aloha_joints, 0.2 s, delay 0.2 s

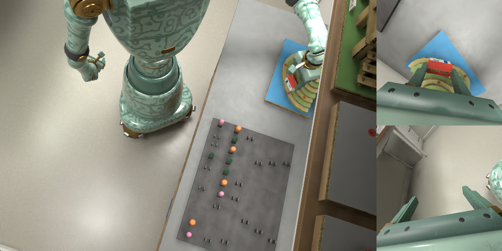R joints -2 21 -98 29 -83 51 26, -215 -260 529, -81 25 -53, 53 71 -47, 110. L joints 51 60 -36 99 117 -130 -26, 467 402 969, 2 0 -100, -99 17 -2, 57. Torso joints 342. Base. Camera 759 -320 1945, -27 24 -93, 42 90 11
[0.884, 1.043, -0.630, 1.735, 2.036, -2.269, -0.458, 0.52, -0.035, 0.359, -1.707, 0.505, -1.456, 0.889, 0.454, 1.00, 0.342, 0.000, 0.000, 0.000]

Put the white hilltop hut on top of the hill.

[0.768, 1.095, -0.499, 1.796, 1.886, -2.173, -0.771, 0.50, -0.035, 0.359, -1.707, 0.506, -1.456, 0.889, 0.455, 1.00, 0.342, 0.000, 0.000, 0.000]
